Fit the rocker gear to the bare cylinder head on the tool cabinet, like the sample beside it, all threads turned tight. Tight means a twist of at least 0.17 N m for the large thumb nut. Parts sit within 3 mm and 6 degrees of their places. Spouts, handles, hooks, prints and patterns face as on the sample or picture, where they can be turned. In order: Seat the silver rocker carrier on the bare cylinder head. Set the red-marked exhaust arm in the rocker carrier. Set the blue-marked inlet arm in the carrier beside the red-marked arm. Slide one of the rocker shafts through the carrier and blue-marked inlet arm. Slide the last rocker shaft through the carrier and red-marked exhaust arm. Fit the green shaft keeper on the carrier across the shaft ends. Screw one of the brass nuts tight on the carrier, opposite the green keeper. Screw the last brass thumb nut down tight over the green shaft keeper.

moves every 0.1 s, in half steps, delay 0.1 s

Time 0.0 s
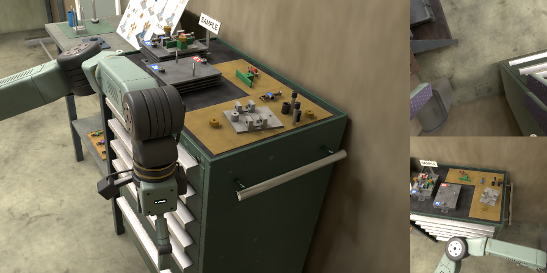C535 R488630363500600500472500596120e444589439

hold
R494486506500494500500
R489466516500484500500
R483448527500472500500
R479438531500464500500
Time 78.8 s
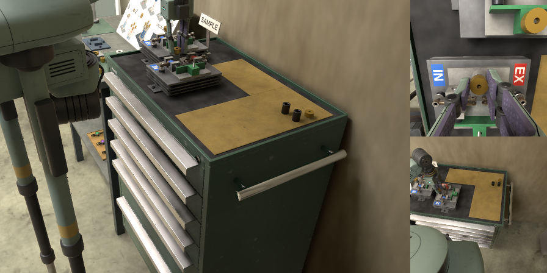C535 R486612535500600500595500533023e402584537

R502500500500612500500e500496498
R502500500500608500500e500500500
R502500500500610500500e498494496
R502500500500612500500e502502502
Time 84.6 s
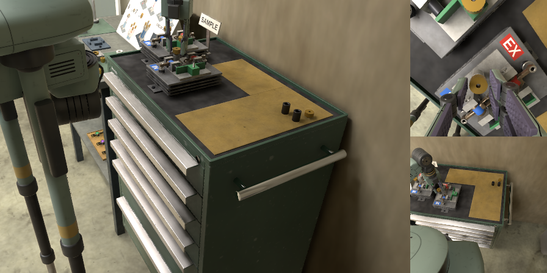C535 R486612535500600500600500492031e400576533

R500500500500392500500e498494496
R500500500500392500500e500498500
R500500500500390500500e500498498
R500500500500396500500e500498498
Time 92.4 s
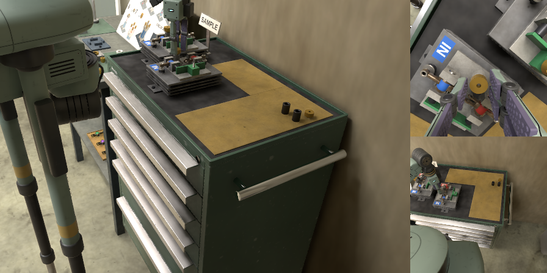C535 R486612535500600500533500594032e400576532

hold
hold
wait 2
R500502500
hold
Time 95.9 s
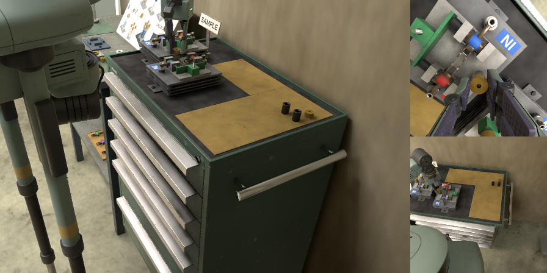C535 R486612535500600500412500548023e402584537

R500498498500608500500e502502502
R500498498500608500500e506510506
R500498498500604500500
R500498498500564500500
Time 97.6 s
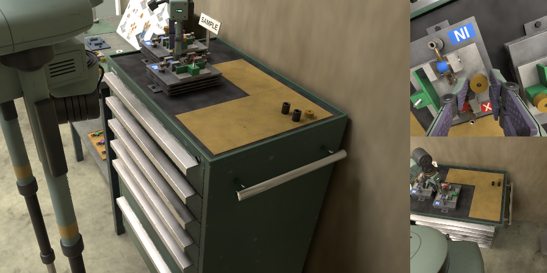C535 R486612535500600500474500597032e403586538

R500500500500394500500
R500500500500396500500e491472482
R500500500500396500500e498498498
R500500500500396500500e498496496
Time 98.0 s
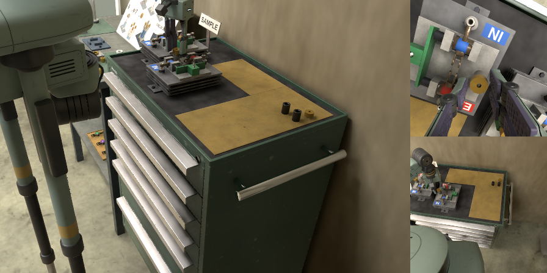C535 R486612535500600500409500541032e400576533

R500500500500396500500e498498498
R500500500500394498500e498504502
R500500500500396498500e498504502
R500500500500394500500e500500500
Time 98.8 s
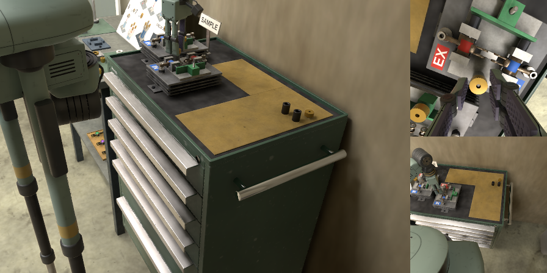C535 R486612535500600500451500413032e400576532

R500500500500394500500e502510506
R500500500500392500500e498498498
R500500500500396500500e498494496
R500500500500396500500e500500500
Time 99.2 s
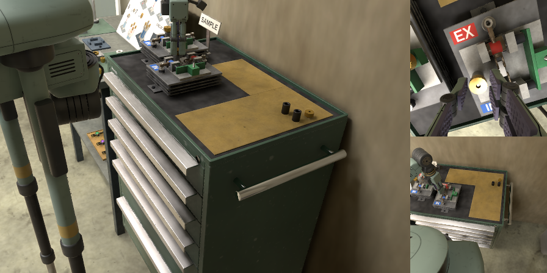C535 R486612535500600500539500408032e400576532

R500500500500404500500e500498498
R500500500500440500500
hold
hold
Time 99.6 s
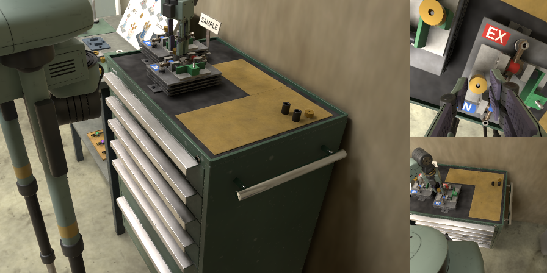C535 R486612535500600500582500443032e400575532

R500500500500500500500
hold
R500500500500502500484
R500500500500508500500
R500500500500518500500
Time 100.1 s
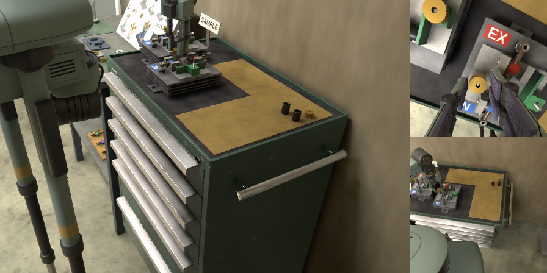C535 R486612535500600500582500443030e399575532

R502500500500552500500
R502500500500588500500
R502500500500604498500
R502500500500606498500e509526516
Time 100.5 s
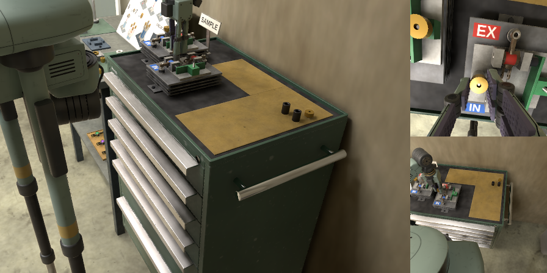C535 R486612535500600500547500412023e402583537

R502500498500608500490e500498500
R502498498500608500500e502498500
R500498500498606500500e502504502
R500500498498606500500e500498498
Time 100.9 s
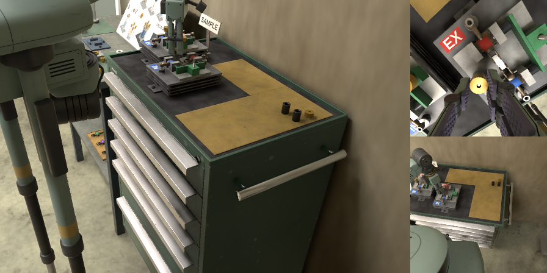C535 R486612535500600500469500405024e402583537

R498500500500606500500e502502502
R500498498500610500500e502504504
R500500500500610500500e500496498
R500500500500606500500e502502500
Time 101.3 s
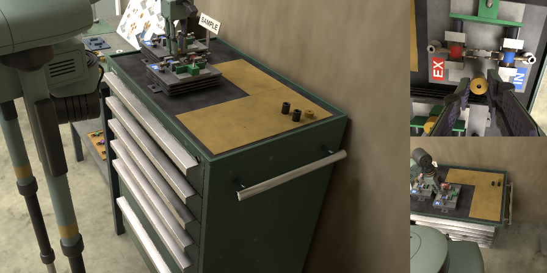C535 R486612535500600500415500447024e402584537

R500500498500608500500e502504502
R500500500500608500500e500494498
R500500500500606500500e502502502
R500498500500608500500e502504502
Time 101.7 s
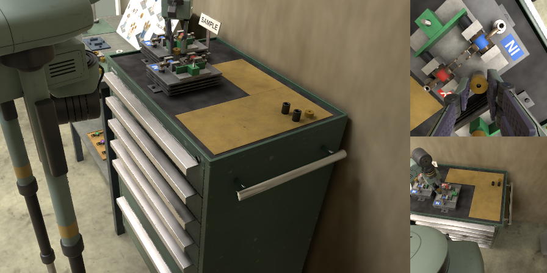C535 R486612535500600500403500523024e402583537

R500498502500608500500e500496498
R500500500500608500500e504508506
R500500500502606500500
R500500500500600500500e510518510
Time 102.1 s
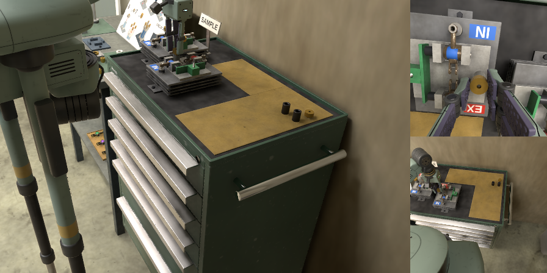C535 R486612535500600500457500590024e404587539

R500500500500564500500
Re498496498
R502500500500506500500
hold
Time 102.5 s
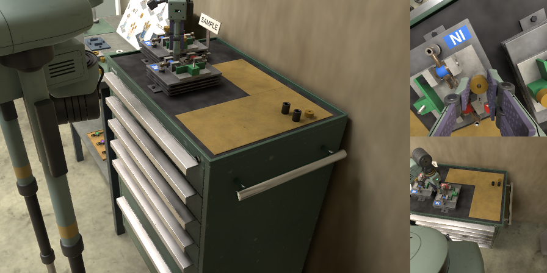C535 R486612535500600500493500600023e403586539

R502500500500500500514
hold
hold
hold
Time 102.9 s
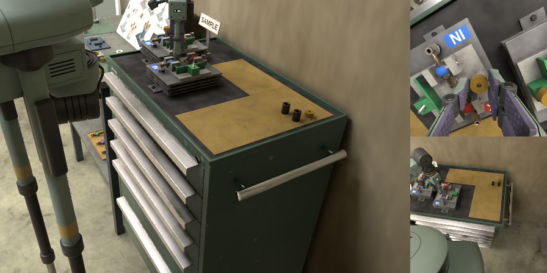C535 R486612535500600500494500600035e404586539

R498498500
R500486500
R504474498500498500500
R525472485500482500500
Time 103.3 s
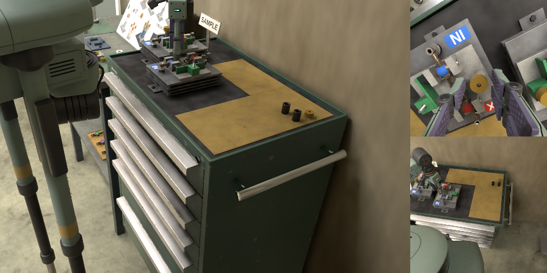C535 R487610535500600500493500600037e405585538

R549478472500462500500
R569490461500446500500e549444484
R576502455500436500500e555446482
R576508455500430500500e566472495
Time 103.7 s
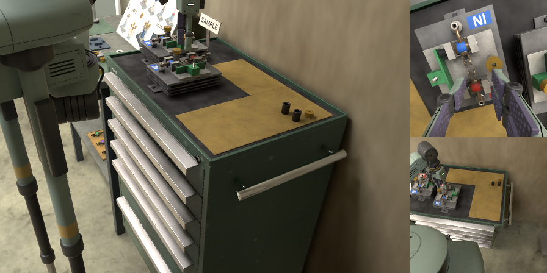C535 R498606528500600500463500593037e415574535

R570512459500432498500e568498507
R569514461500430498500e568506507
R563514464500432500500e566510505
R561512464502432500500e564502499
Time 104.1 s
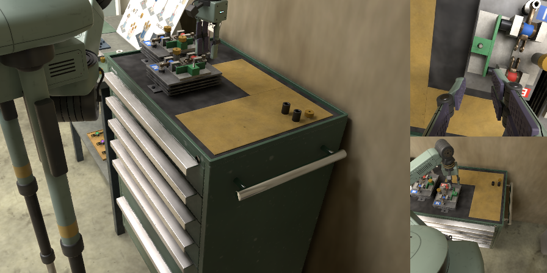C535 R512608520500600500425500566037e427573536

R561512466502430498500e562504498
R557510468500432498500e562512500
R557512466500432498500e562510496
R557512468500432498500e562510492
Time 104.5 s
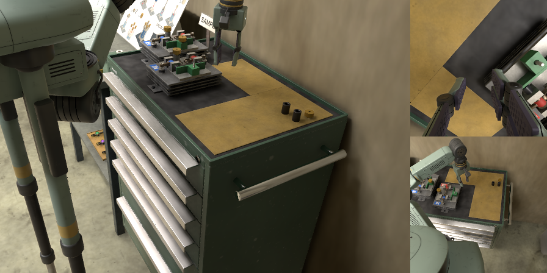C535 R525611512499600500402499520037e442575536

R557512468500432498500e560508488
R557512466500430498500e557500482
R557510468500432500500e559508484
R559510466500430500500e559506480
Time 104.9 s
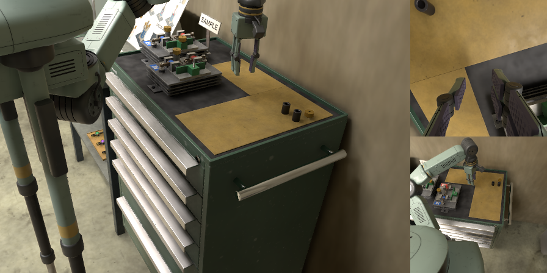C535 R539614504500600500407500463037e459577532

R559512466500430498500e553498474
R559512466502432498500e557512476
R559512466500434498500e557512474
R563514464500432500500e555500464
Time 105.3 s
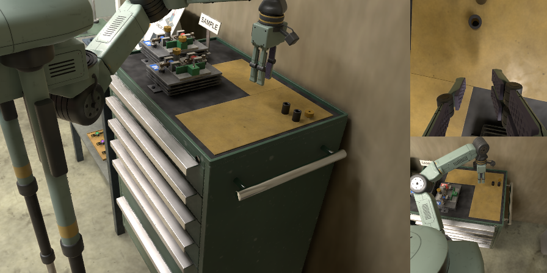C535 R552616496499600500438500421037e472578526

R563512464500432500500
R566514459500432498500
R572516459502432498500
R574520457502434498500
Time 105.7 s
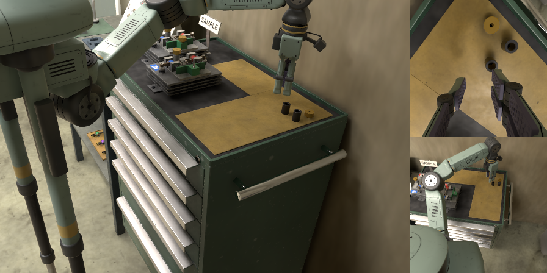C535 R564619489499600499479499402037e481578518

R572522457500440498500
R553522470500456498500
R533518483500474498500
R516510491500488498500
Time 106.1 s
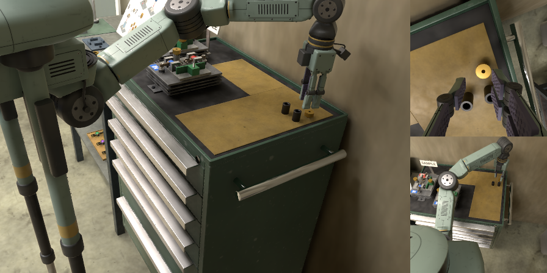C535 R580624480499600500524500403037e495581505

R504504498
hold
hold
hold
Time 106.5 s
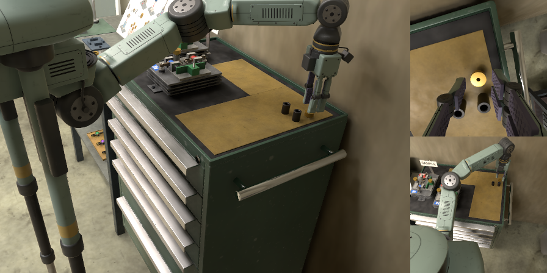C535 R581625479500600500527500404037e496581504

hold
hold
hold
R500502500
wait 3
R500514500
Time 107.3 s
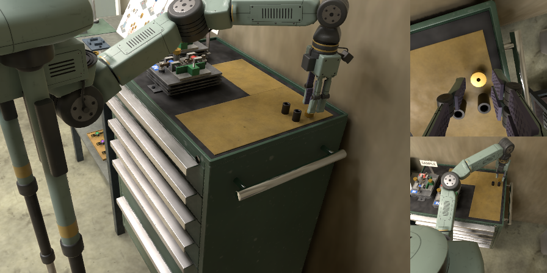C535 R581625479500600500527500404037e496581505

R500528500
R500530500
R500520500
R500510500
